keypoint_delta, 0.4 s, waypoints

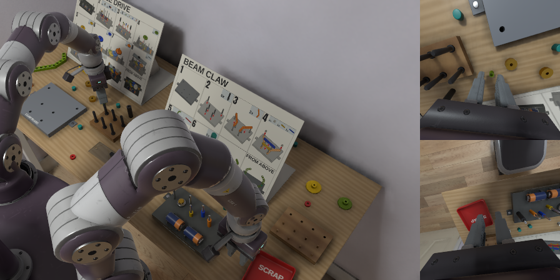R 69 871 373, -1 100 0, -77 0 64, 23. L -371 986 992, 0 100 -1, -40 1 92, 25. Base. Camera 1029, 0 78 63, 100 0 0

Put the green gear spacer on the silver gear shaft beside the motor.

R500500500 L499534502500501502500501502 B500500500
